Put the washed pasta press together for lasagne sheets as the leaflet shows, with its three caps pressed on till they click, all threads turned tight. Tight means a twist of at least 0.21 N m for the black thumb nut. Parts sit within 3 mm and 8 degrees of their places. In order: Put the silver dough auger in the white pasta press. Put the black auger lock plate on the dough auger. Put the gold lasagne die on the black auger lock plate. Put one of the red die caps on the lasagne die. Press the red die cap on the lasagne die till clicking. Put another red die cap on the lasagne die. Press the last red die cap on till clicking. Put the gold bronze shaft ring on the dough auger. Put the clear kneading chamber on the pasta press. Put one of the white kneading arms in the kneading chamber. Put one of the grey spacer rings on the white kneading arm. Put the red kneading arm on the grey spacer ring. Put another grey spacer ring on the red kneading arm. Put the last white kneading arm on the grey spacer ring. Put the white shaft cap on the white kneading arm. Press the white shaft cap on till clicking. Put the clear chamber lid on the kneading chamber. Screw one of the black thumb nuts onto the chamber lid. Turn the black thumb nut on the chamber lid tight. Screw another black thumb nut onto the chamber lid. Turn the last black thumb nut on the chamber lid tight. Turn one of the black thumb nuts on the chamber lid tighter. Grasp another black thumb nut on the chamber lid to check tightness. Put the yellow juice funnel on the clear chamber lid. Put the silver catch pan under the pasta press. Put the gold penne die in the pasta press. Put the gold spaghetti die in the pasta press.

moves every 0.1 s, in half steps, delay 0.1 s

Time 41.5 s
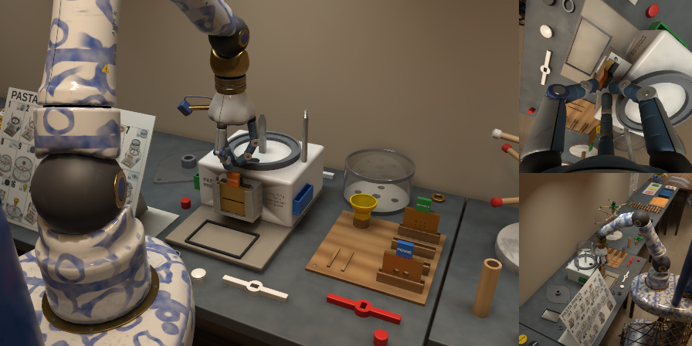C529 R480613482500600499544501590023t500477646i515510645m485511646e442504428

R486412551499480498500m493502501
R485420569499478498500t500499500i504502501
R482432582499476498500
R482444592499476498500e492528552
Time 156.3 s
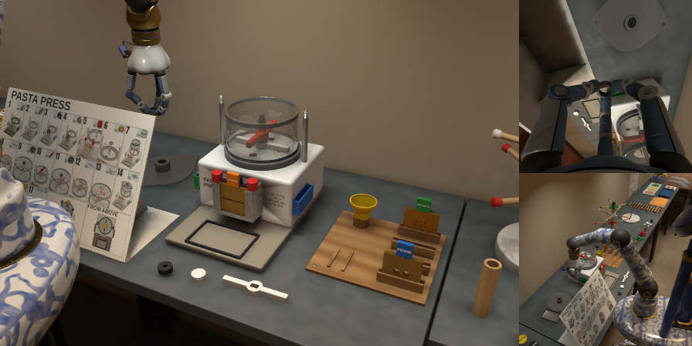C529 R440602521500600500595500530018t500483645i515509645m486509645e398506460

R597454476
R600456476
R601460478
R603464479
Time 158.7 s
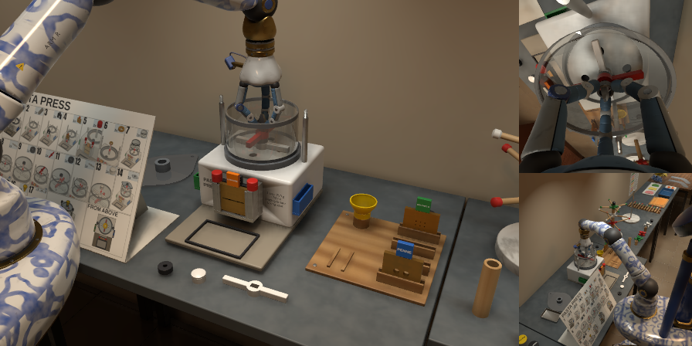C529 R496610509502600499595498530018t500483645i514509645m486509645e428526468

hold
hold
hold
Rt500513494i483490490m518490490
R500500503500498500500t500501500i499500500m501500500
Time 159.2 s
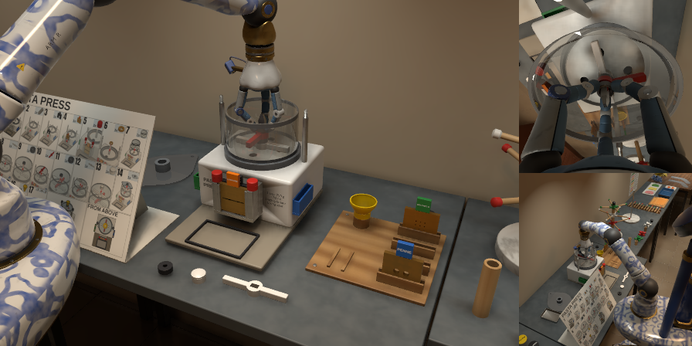C529 R496611509502600499595498530018t500482645i514509645m485509645e428526468

Rt500499500i501500500m499500500
R500500500500500500500t500499500i501500500m500500499
Rt500498499i502500499m500501499
R500496500t500498499i502501499m499501499
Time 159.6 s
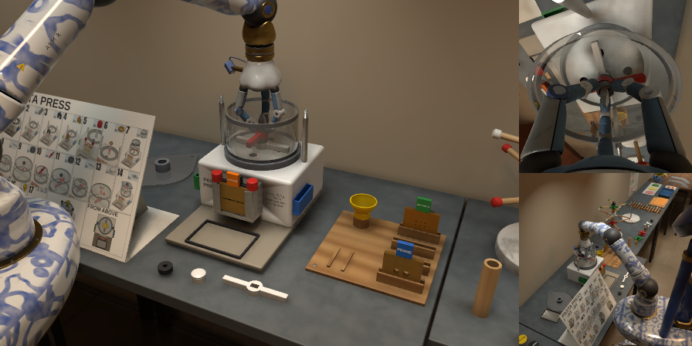C529 R496611510502600499595498530024t500480646i516510646m483510646e428526468

R500486500t500494500i506503500m495503500
R500472500t500496501i505502501
R499448496t500491501i508504501m492505501
R501426489i507504501
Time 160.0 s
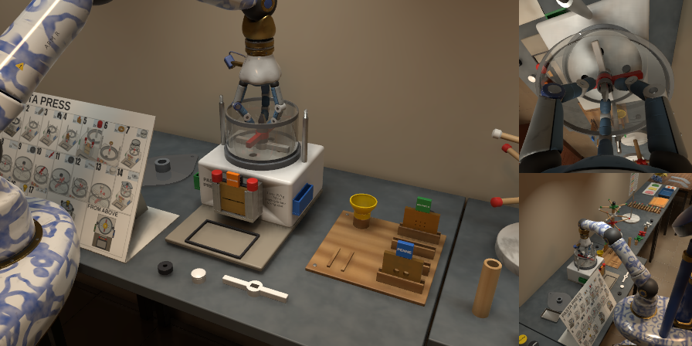C529 R496605510502600499595498530036t500473646i522513646m477513646e428525467

R504416469
R505424448m498501500
R505452421498492501500
R503486402498482501500i501500500m499500500
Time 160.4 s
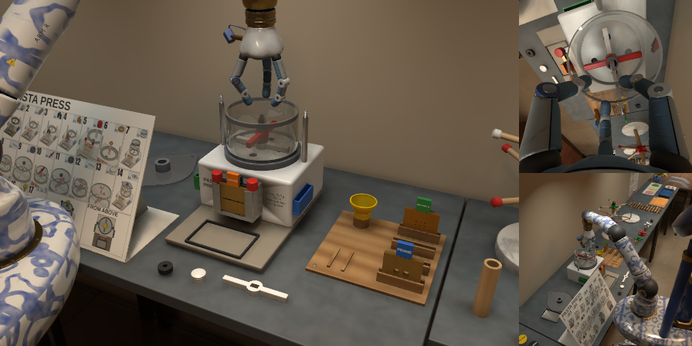C529 R497590499502600499595498532047t500468646i527516646m473516646e425517460

R500516394500476500500
R495534395501472502500
R490550399500470503500
R492558405498470501500
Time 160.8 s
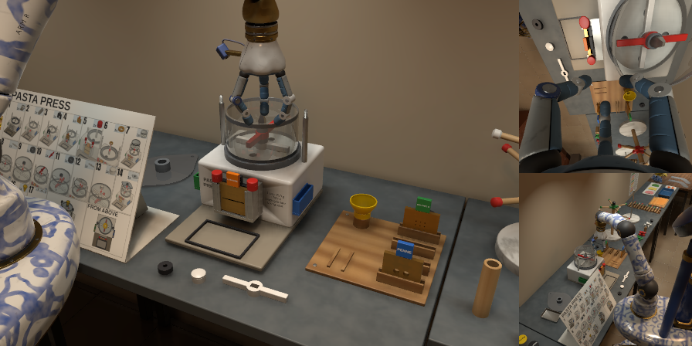C529 R496597477502600500587499550047t500468646i527516646m473516646e422510449

R491564409498470501500
R489568413500470500500
R488572416500470500500
R488576419498470501500
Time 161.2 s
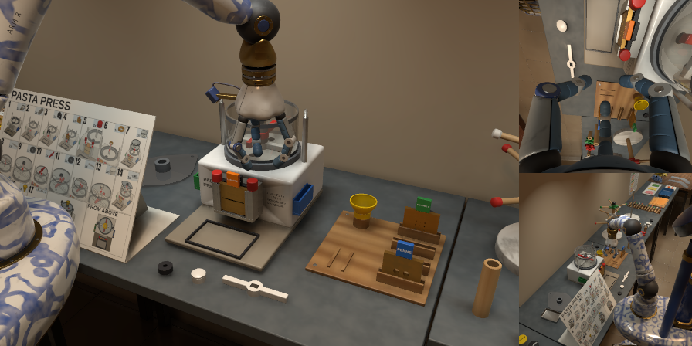C529 R494611458501600500573499568047t500468646i527516646m473516646e424508442

R489580420498470501500
R491582426500470500500
R490586432500470500500
R488588436500470500500
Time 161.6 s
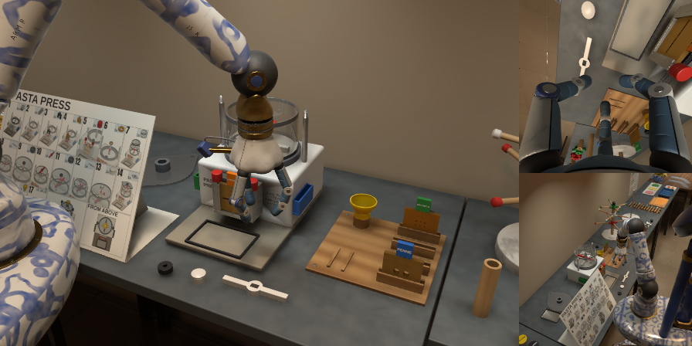C529 R492629443501600500557500582047t500468646i527516646m473516646e431511437

R491584446500474500500
R494574459500480500500
R496554475500488500500
R499534488
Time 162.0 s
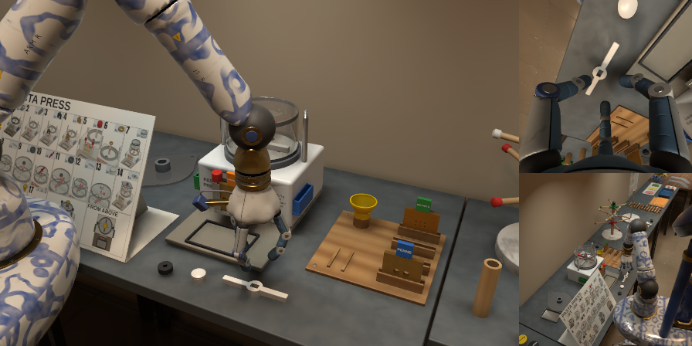C529 R490644433500600500544500590047t500468646i527516646m473516646e440517433

R499518496
hold
hold
hold
R499508498
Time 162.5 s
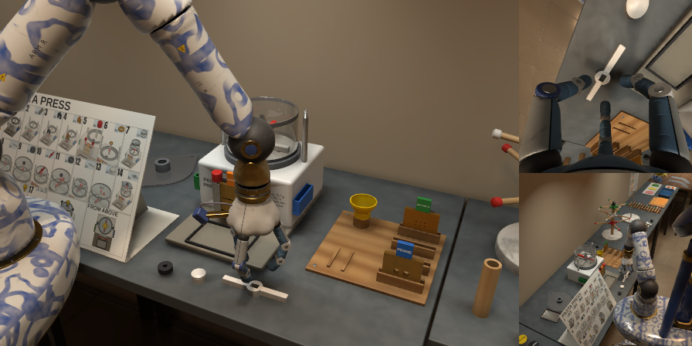C529 R490647433500600500543500590047t500468646i527516646m473516646e441519432

R498520497500502500500
R498536497
R499546496t500502500i498499500m502499500
R500542497t500508500i493496500m507496500
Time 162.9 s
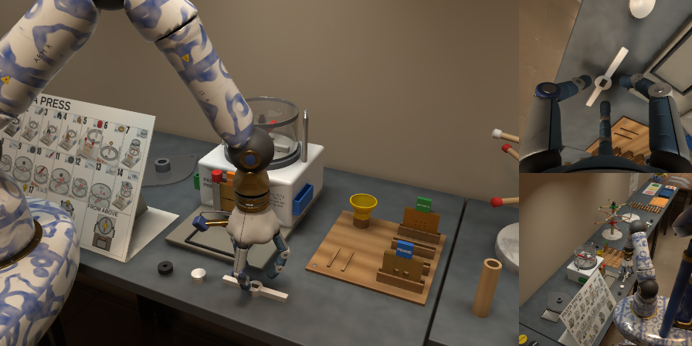C529 R490652432500600500544500590047t500468646i527516646m473516646e444521432

R500530497t500511500i490494500m510494500
R500514500t500503499i496498499m504498499
Rt500512496i484491493m516491493
Rt500522489i474485483m527484483
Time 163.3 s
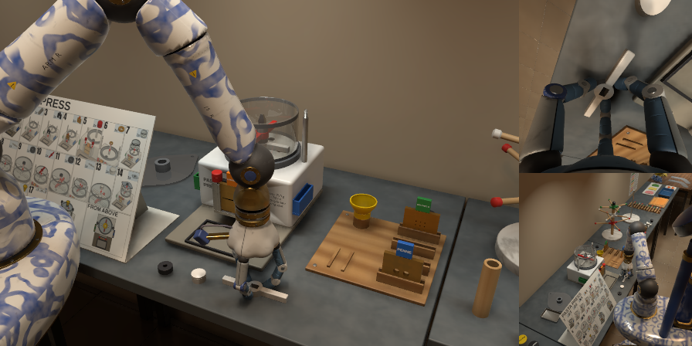C529 R490658432500600500544500590030t500476646i520512646m480512646e448525432

Rt500528485i469482478m532481477
Ri472483479m530481477
R500496500i473483480
R500492500
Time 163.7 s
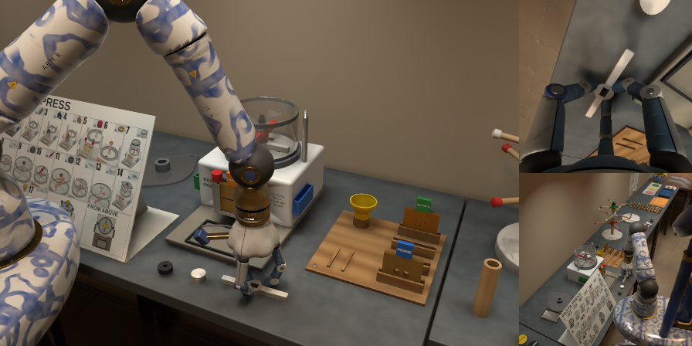C529 R490657432500600500544500590023t500479645i515509644m484511645e448525432

R500488500
R500486500
R500488500
Rt500527485m529480478
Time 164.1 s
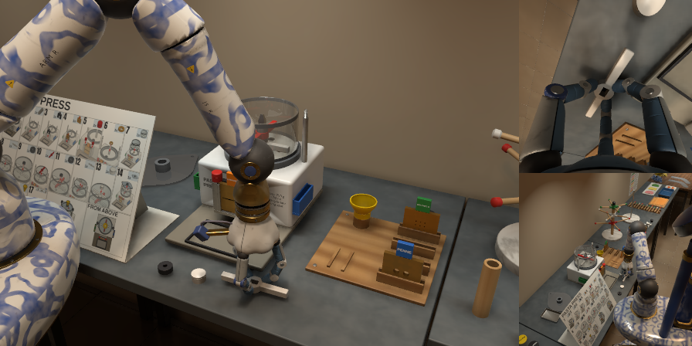C529 R490655432500600500544500590023t500479645i515509644m484511645e446523432

hold
hold
R500488500
R498474501
R499452506
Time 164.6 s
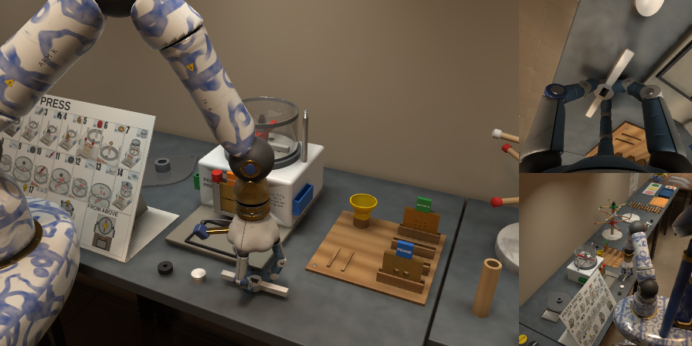C529 R490653432500600500544500590023t500479645i515509644m484511645e445522432

R503432513t500527484i474483481m528479477
R504414525
R505408536498502501500
R508406547
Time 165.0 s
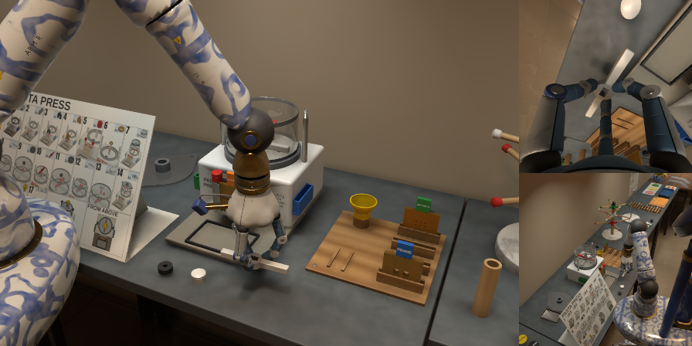C529 R491638436500600500544499590023t500479645i515509644m484510645e435513434

R508408557498502501500
R508412562498502501500
R507418568
R509422574498502501500
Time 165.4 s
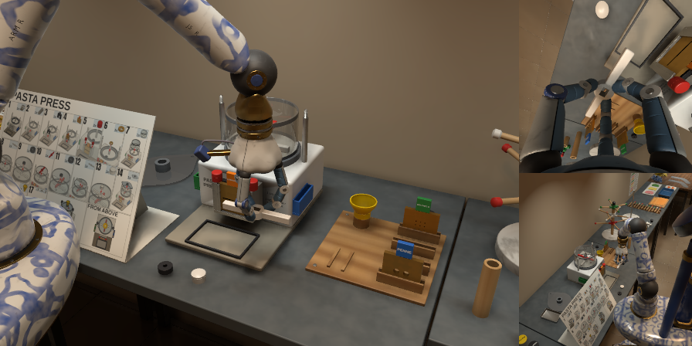C529 R492621446500600499546501589023t500479645i515509644m484510645e428509436

R507428578
R505432582498502501500m527478477
R505438585498502501500
R507444591498502501500
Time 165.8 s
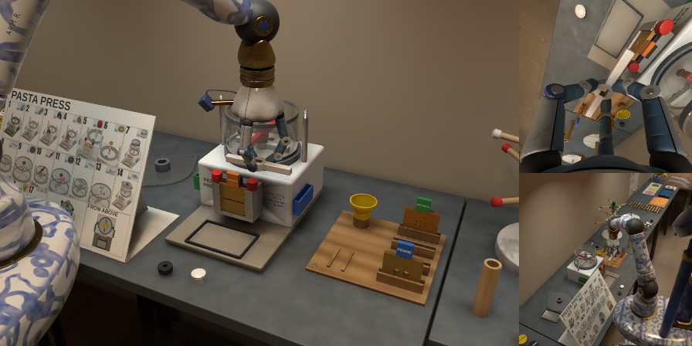C529 R493606462500600498547502588023t500479645i515509644m484510645e423508441

R508448595498502501500
R504458598
R505466602498502501500i475483482
R505480605
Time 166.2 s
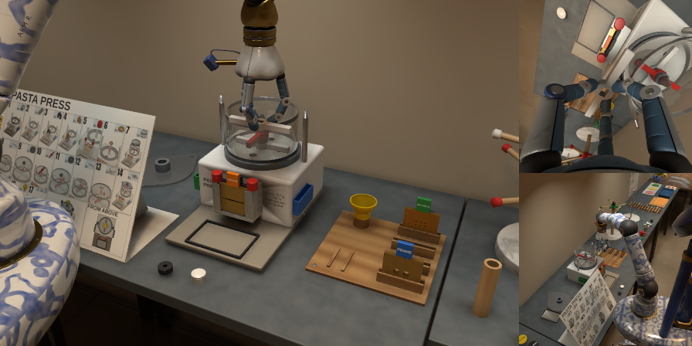C529 R494595482499600496548504588023t500479645i515509644m483510645e425511448

R508494605499502498500
R507510591
R506520576500502500500
R505524549
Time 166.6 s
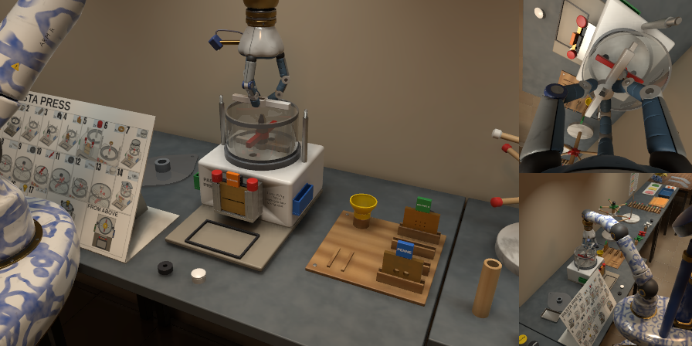C529 R496593505499600495549505587023t500479645i515509644m483510645e431524462

R504522528
R502512509i476483483m527477477
hold
hold
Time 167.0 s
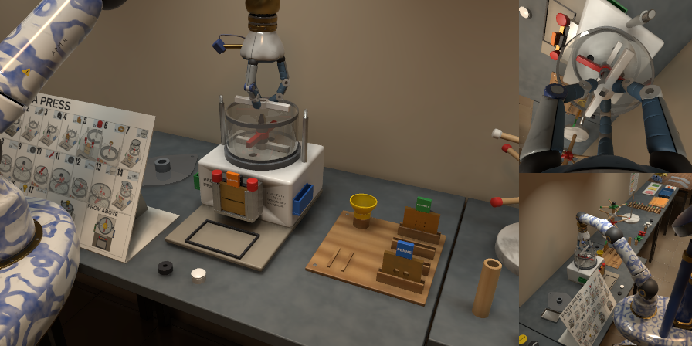C529 R496597510499600495550505586023t500479645i515509644m483510645e432527465

hold
R499508498500498500500
R499518498500496500500
R499524498
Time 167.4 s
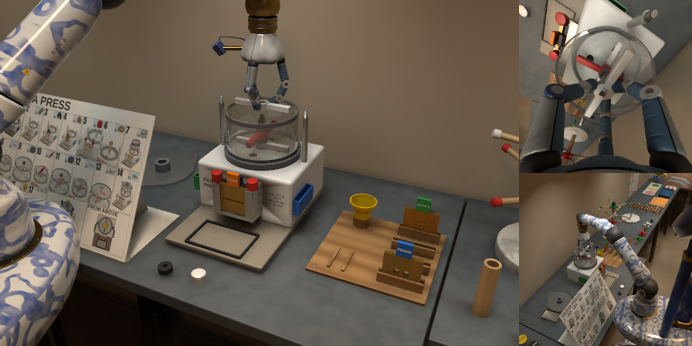C529 R496599510499600495549505587023t500479645i515509644m483510645e432527464

R500526497
R499528498t500528483i477483483
R500528500
R500526500
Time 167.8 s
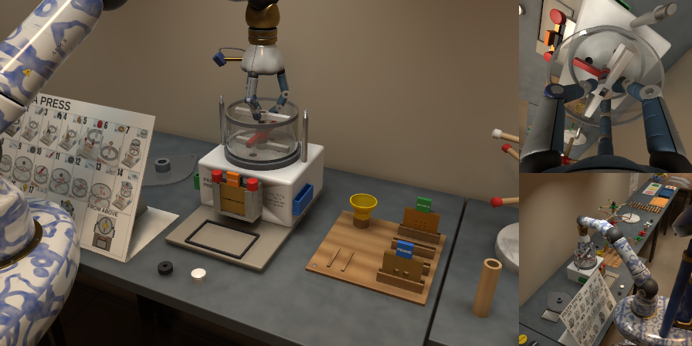C529 R496604510499600495548505587023t500479645i515509644m483510645e433527465

R500520500
R500512500i477483484
hold
hold
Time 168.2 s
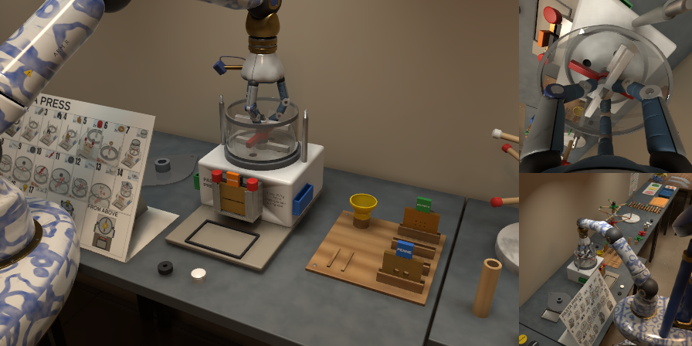C529 R496608510499600495548505587023t500479645i515509644m483510645e433528465

hold
R500498500500498500500t500515493i488491494m515488491
Rt500499500i499500500m501500500
Ri501500500m499500500
Rt500499500i501501500m499500500
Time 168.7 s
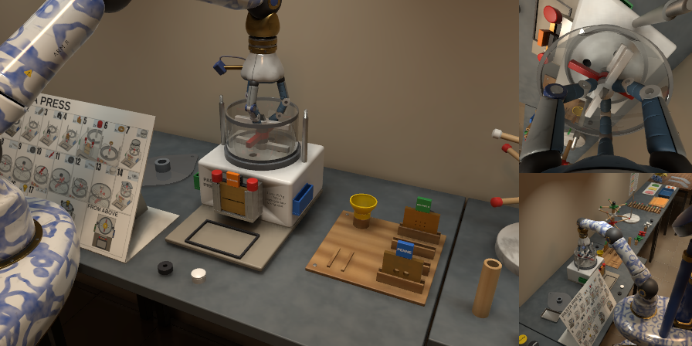C529 R496607510499600495548505588026t500477646i516510645m482511645e433528465

Rt500499499i501501499m499500499
R500498500t500498500i502501500m498501500
R500488500t500498500i503501500m497501500
R499474498i502501500
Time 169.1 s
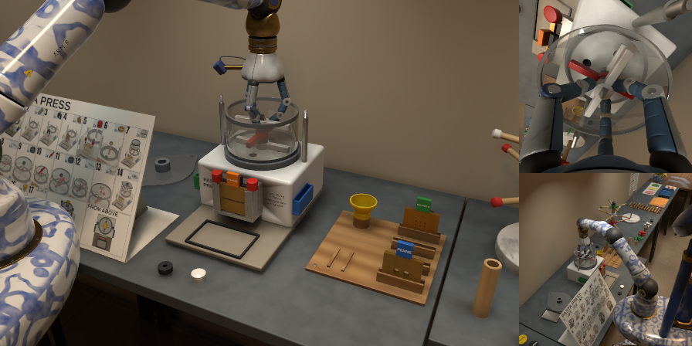C529 R496607510499600495548505588030t500474646i518511644m481512645e433528465

R493452488i504502500m497502500
R485436471t500498501i504502502m497502501
R468442442502500499500i504502502m497502501
R454460417i503501502
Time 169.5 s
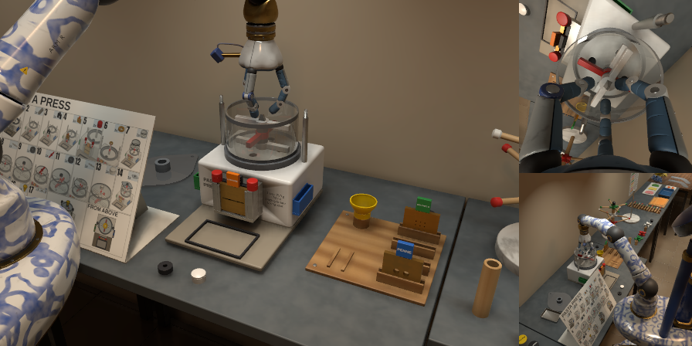C529 R494597506499600495548504588037t500473646i522513646m477514646e428519460

R446484403503500500500t500499500
R446506400i502501500
R448526403
R450540405500500500500
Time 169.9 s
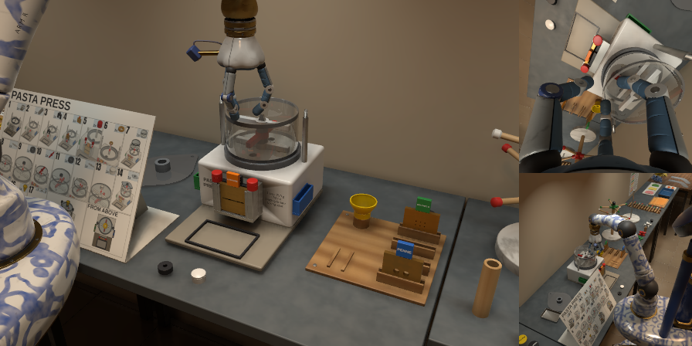C529 R484595489500600498547502588040t500472646i524514647m476514646e419508449

R452554408
R456562413501498502500
R461570419
R465576421
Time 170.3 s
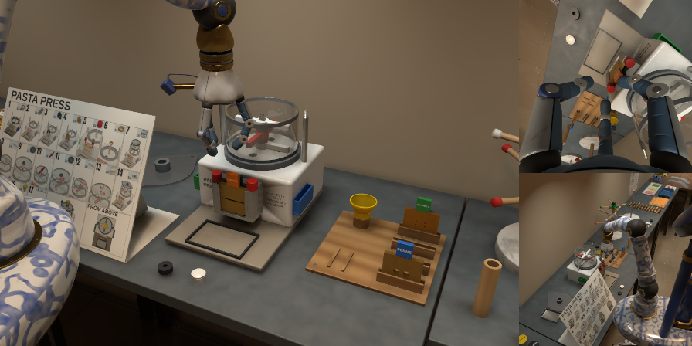C529 R474605469500600499547501588041t500471646i525515646m476514646e411501439

R468580429502500499500
R469586430
R473588435m499500500
R476592440500498500500
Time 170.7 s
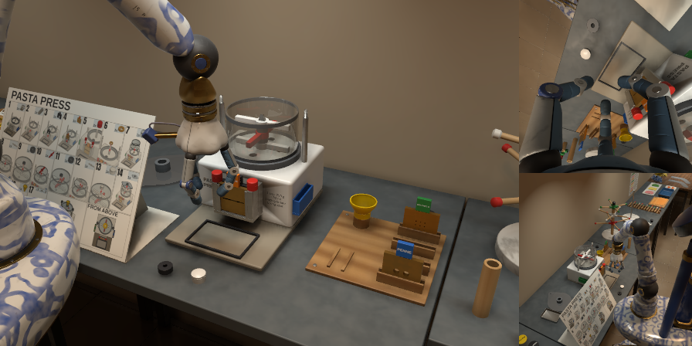C529 R467622454500600500547500588041t500471646i525515646m476514646e413501436

R483588452
R486580463
R491560479
R495538491
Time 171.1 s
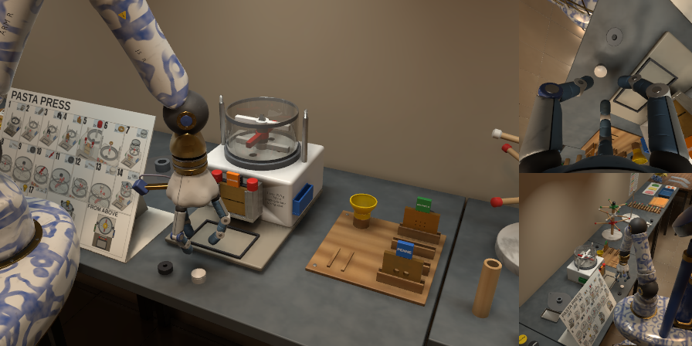C529 R463641443500600500546500589042t500471646i525515646m475514646e425507437

R499518498502500499500
hold
hold
R500498500
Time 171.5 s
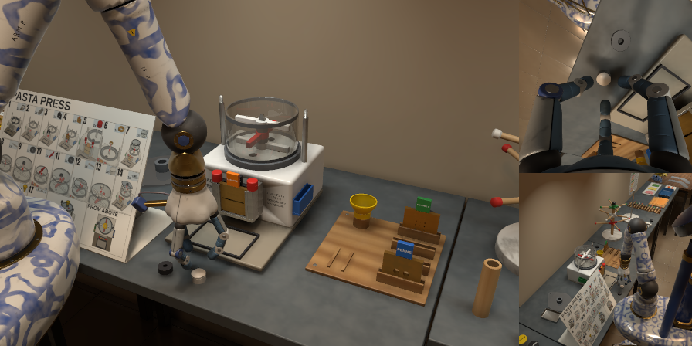C529 R463646442500600501546499589042t500471646i525515646m475514646e429510436

R500500500
R500508497
R500520497498502501500
R500536497
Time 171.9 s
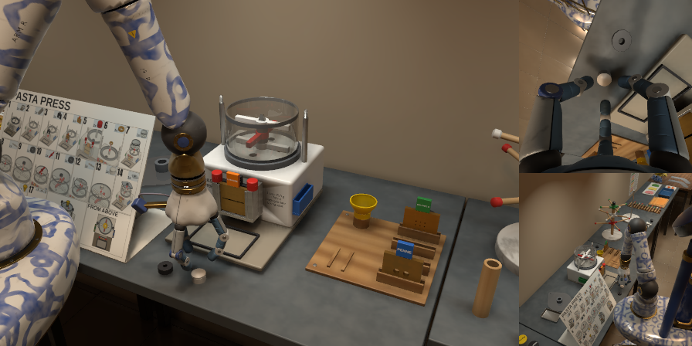C529 R463647441500600501546499589042t500471646i525515646m475514646e429510436

R502546499t500502500i498499500m502499500
R502540499t500508500i493496500m507496500
R502528499t500502499i497498499m503499499
R499514498t500511496i485491494m515492494
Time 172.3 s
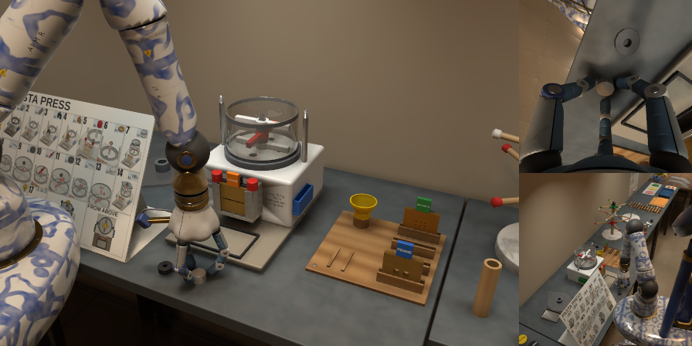C529 R463656441500600500547500588032t500476646i521512646m479512646e437516438

Rt500503500i497498500m503499500
Ri499499502m500500502
R498500501t500506498i491495496m508495497
Rt500517491i477487485m523487486
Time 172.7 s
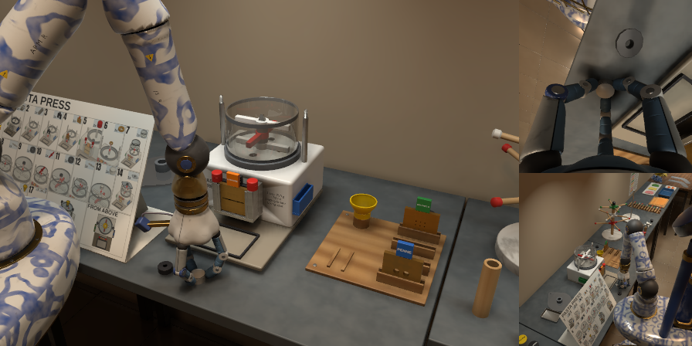C529 R463657441500600500547500588026t500479646i518510646m482511646e438517438

R500500500t500525485i469482475m531482475
R500494500i470483477
R500490500t500523486m530483477
R500486500m528484479
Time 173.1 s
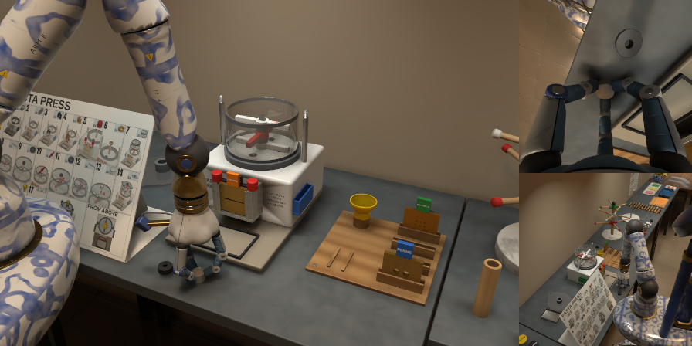C529 R463656441500600500547500588021t500481645i516509645m484509644e438516438

R500486500
hold
hold
hold
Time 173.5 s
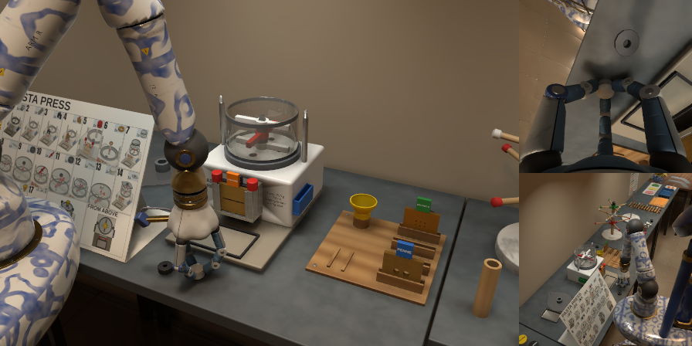C529 R463654441500600500547500588021t500481644i516509645m484509644e436515437

R502504499
R500508500
R501510502
R500510500t500518491i477486485m523488486
Rt500506497i491495496m508496496
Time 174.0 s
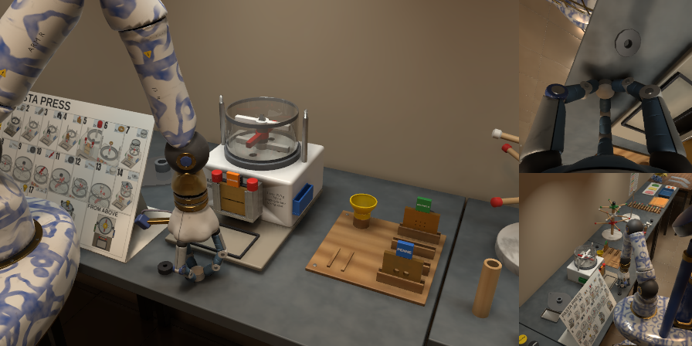C529 R463656441500600500547500588021t500481644i516509645m484509644e437516438

Rt500499500i500501500m500499500
Rt500499500i501501500m499500500
Rt500499500i501501500m499501500
Rt500498500i501501500m499501500
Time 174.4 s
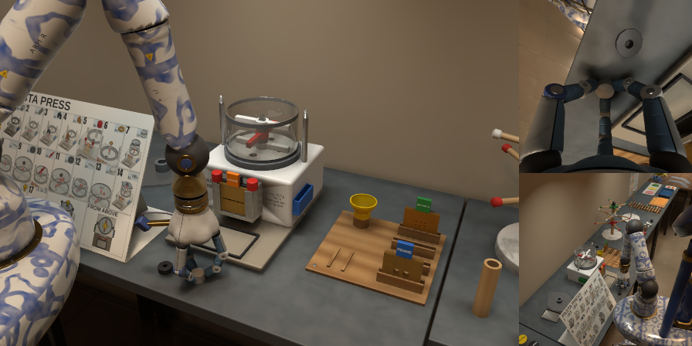C529 R463656441500600500547500588026t500478645i518511645m482510645e438516438

R500498500t500497499i503501499m498501499
R500488500m498501499
R500474500t500498500i504502500m497502500
R500454500t500497502i504502502m496503502
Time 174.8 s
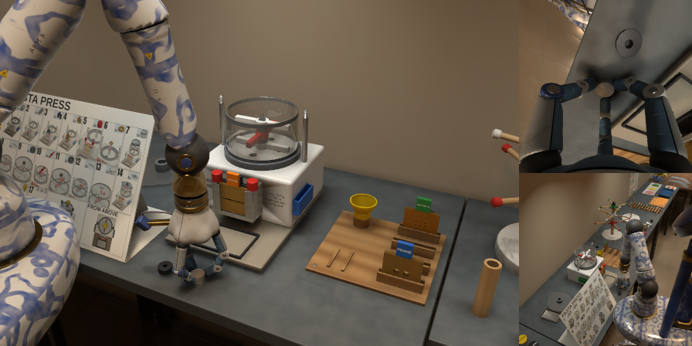C529 R463655441500600500547500588031t500476644i520511645m480511644e435514437

R498442501t500497502i504502502m496503502
R500450500t500497501i503502501
R500468503t500498501m498501501
R501494502500498500500
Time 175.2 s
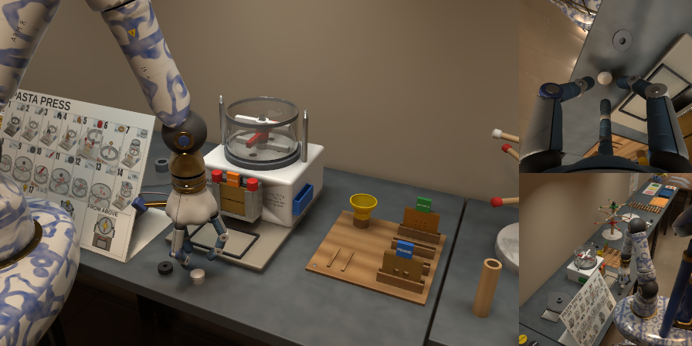C529 R463645441500600500547500588039t500473646i524514646m476514646e428509436

R500512500
R500512500
hold
R500500500
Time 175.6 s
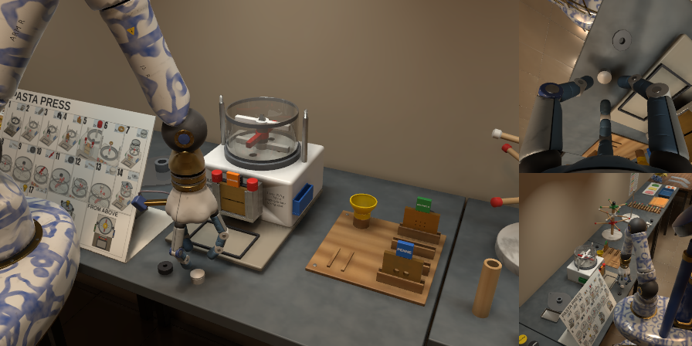C529 R463646441500600500546500589041t500471647i525514646m475514646e428509436

hold
R500502500
R499510498
R499522498500502500500
R499538498
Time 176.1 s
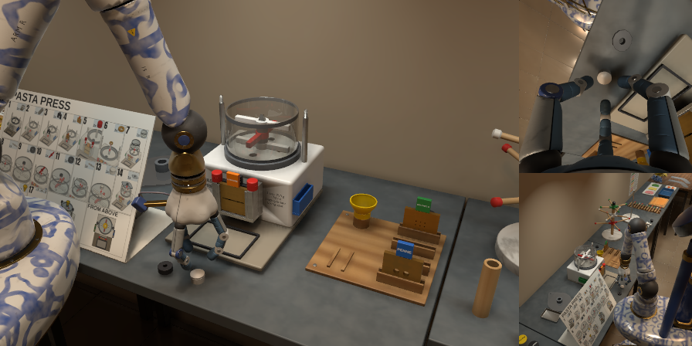C529 R463647441500600500546500589041t500471647i525514646m475514646e430511436

R499548498t500503500i498499500m502499500
R499542498t500505500i493496500m507496500
R499530498t500505500i491495500m504498500
R500514500t500505500i496498500m504498500
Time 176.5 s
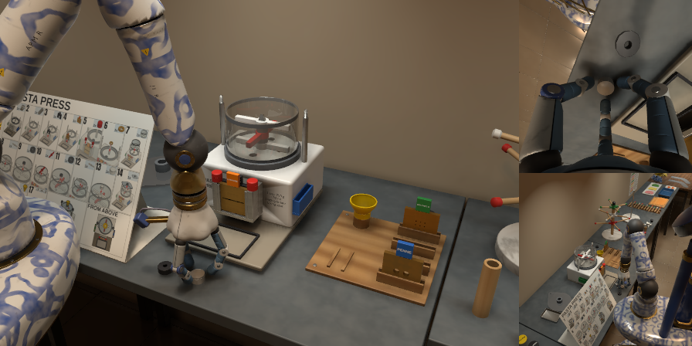C529 R463655441500600500547500588036t500474647i523513646m477513647e436515437

R500504500t500505500i496498500m504498500
Rt500503499i496498499m504498499
Rt500511495i485491493m514492493
Rt500521489i474485483m526485483
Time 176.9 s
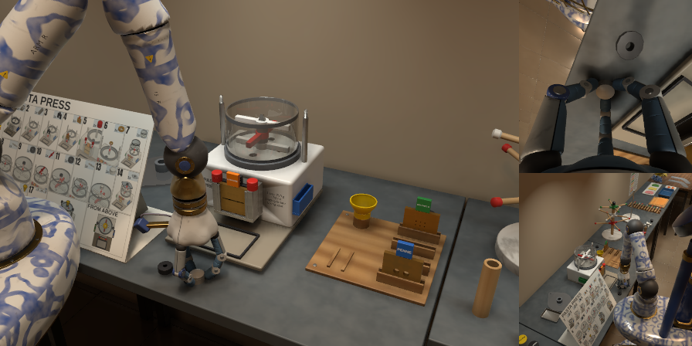C529 R462657441500600500547500588025t500479646i517510646m482511646e438517437

Rt500526485i468482475m532482476
Ri470482476m530482477
R500498500i471482477m530483478
R500492500i471482477m530482478
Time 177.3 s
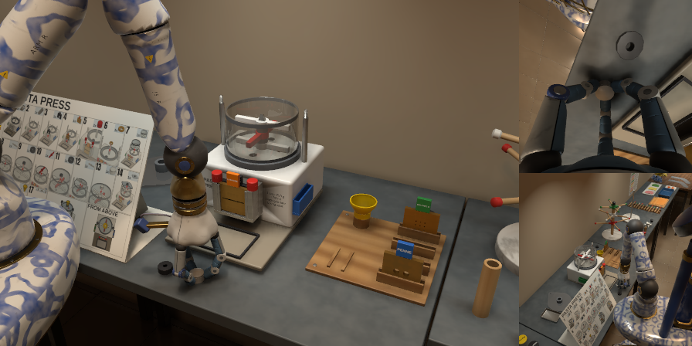C529 R463657441500600500547500588020t500481645i514509645m484509645e438517437

R500488500t500525485i470481476m530482477
R500486500
R500488500
R500494500
